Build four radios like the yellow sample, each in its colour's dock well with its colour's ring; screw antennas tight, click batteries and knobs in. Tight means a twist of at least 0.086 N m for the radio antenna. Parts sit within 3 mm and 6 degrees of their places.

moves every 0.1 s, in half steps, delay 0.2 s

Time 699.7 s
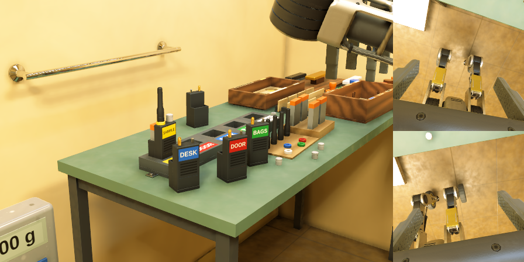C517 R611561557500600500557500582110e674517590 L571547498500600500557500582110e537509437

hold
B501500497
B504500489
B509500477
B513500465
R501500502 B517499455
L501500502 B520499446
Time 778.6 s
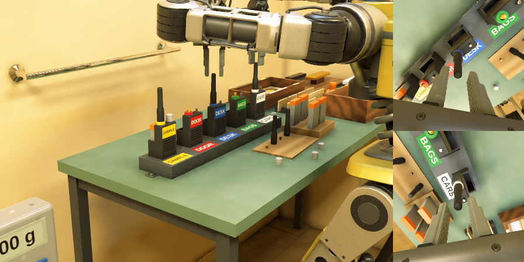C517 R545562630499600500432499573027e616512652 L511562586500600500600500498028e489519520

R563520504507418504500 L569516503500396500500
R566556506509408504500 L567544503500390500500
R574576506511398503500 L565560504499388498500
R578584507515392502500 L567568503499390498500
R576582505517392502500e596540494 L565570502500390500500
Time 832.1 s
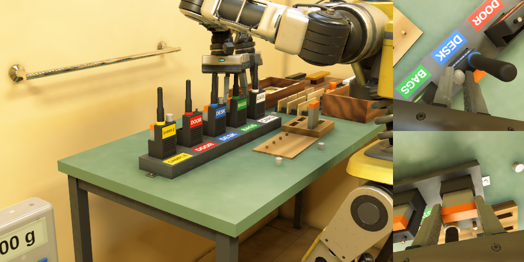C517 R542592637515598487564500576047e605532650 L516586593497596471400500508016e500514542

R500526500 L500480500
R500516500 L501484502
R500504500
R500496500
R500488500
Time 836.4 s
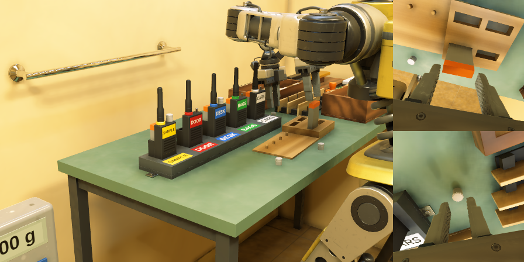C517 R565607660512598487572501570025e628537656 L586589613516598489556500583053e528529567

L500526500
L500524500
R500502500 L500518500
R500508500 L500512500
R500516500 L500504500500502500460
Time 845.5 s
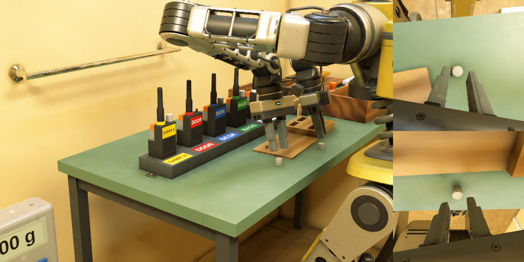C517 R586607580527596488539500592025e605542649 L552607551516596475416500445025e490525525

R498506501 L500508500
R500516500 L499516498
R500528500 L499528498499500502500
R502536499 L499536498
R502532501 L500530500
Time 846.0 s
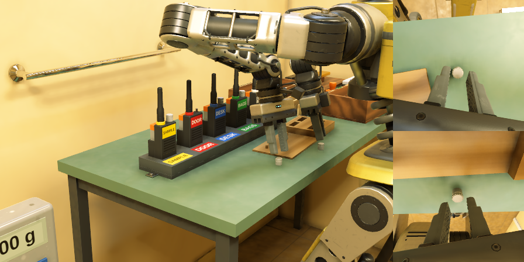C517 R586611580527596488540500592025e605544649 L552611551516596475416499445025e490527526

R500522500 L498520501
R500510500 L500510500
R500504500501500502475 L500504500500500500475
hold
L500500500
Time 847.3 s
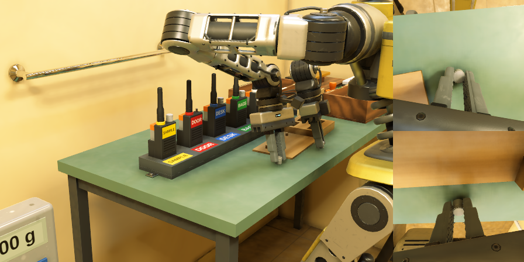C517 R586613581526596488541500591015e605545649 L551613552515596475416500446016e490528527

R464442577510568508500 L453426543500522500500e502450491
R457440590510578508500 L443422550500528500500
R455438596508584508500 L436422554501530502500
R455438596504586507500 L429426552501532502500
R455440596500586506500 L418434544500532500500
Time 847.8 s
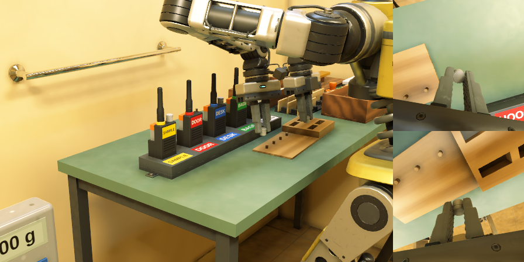C517 R576597601511598485587498550015e624533656 L538594563510596473406500465016e491516524

R452442595498584507500e550470501 L408446536500534500500e502488491
R443446591495586505500 L397460525500534500500e497488482
R434452587491588504500 L392472514498532501500e497488482
R429466576488582503500 L398484506498528501500e495496481
R431480561488570503500 L414494502498524501500
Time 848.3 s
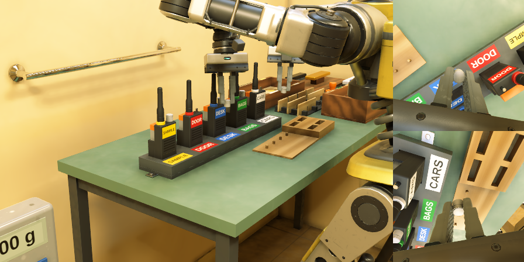C517 R559581629489597479593502463015e636526656 L510580572501596471400500497016e490511520

R446490539492548502500 L440498499501516502500
R464498520494528502500 L464500497501510502500
R483500506498514501500 L483500498
hold
R500500500
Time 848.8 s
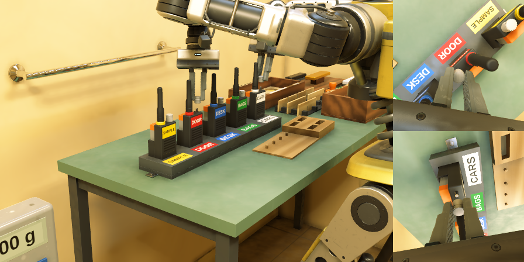C517 R549579636481596478576500435015e631526656 L498579571497596471400500508016e489512517

hold
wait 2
R502510499 L501510502
R502520501 L502518501
R502524501 L502524499
R502524499 L499524498
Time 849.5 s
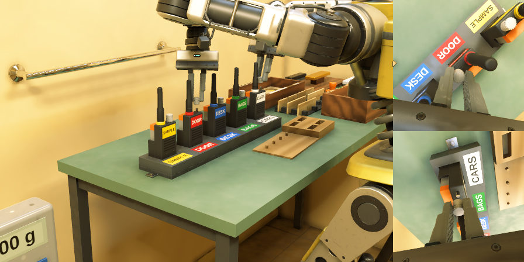C517 R549581636482596478576500435015e631527656 L499581572497596471400500508016e489513518

R500530500 L499528498
R500534500 L500532500
R500530500 L500532500
R500536500 L500538500
R500538500 L499540498
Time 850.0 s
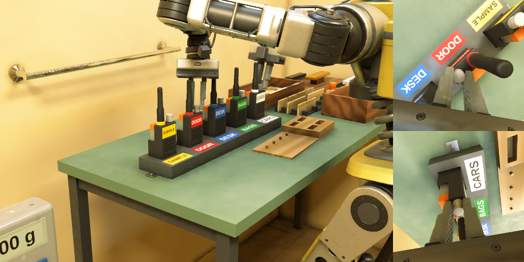C517 R549586636479595478576502435015e631529656 L499586571496596471400498508016e489515519

R500536500499500496500 L499532498
R501518502 L499516498
R501502502 L499500498
R502490499 L499488498
R502482499 L499480498
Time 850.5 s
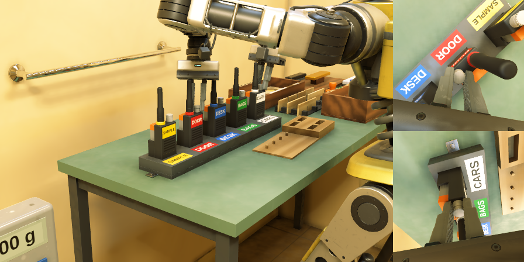C517 R549586636480595478576500435015e632530656 L499586572497596471400499508016e489516519

R500480500 L502480499
hold
hold
hold
R502510499 L500510500
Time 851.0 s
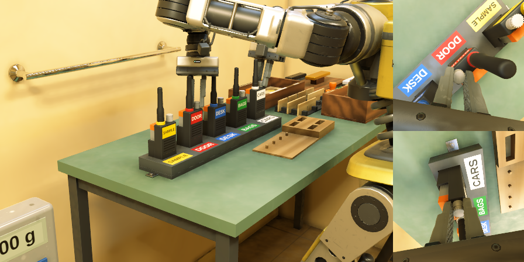C517 R549584636481596478576500435015e632529656 L499584571497596471400499508016e489514518

R502520499500500500510 L500518500498500499510
R500518500500500500506 L500514500498500499506
L502506499500500500500
hold
R502502499 L499500498
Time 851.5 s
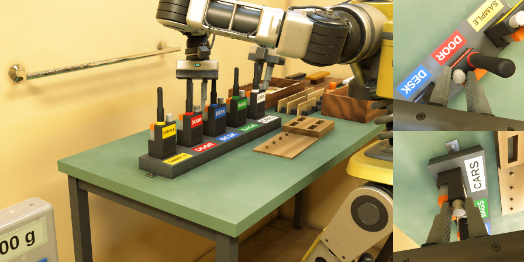C517 R549586636481596478576500435021e631530656 L499586571497596470400500508022e489516519

R502490499 L498488501
R504476501 L502476501
R520460505503500497500 L517462510504500501500
R543454505509500494540 L535454514510500499540
R562464484512500491540 L556462500514500498540e501474479
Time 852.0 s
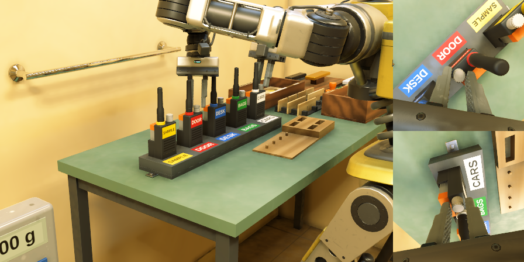C517 R551581637482596479576500435021e633528656 L500582572497596472400499508022e489514518

R570482453515500486531 L567478478520500497540e498476459
R571500424517500485500e516480498 L574498452522500496516e492488438
R567510408517500485500e498482499 L577510430522500496500e488504421
R559514410515500486500e479486499 L570514428522500496500e490510422
R550514421511500487500 L558514437518500497500
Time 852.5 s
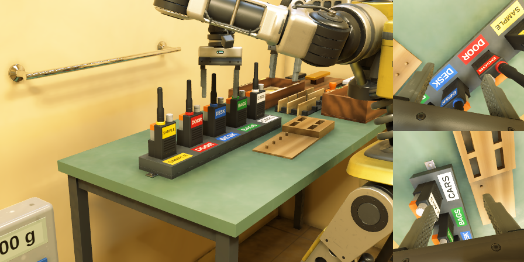C517 R571578620494600494576501435070e639522656 L520577562499600491400500508071e488510506

R535510443508500492500 L540510455512500499500
R522506465505500495500 L524506473506500498500
R510504483 L510502489
R503502495
hold
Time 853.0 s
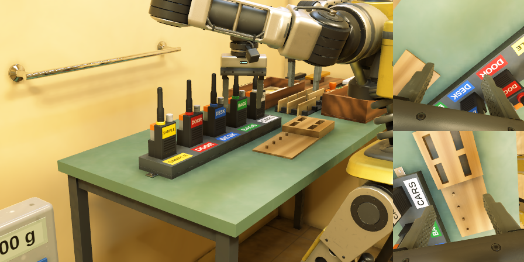C517 R578580609499600500576501435070e633521656 L527579553500600500400500508071e487511495

hold
hold
hold
hold
hold
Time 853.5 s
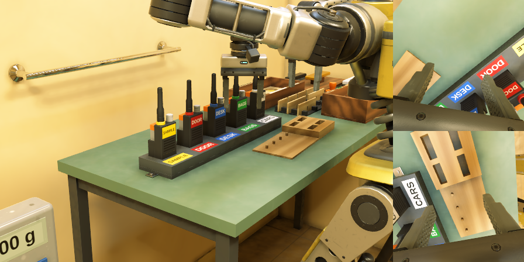C517 R578580609499600500576500435070e633521656 L527579553500600499400500508071e487512495

hold
hold
hold
hold
hold
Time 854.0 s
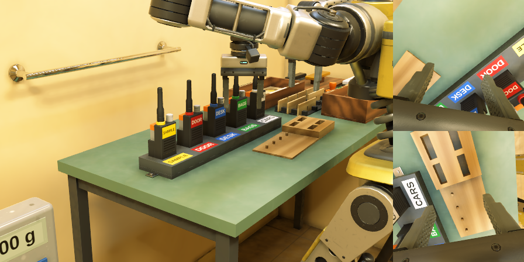C517 R578580609499600500576500435070e633521656 L527579553500600499400500508071e487512495

done
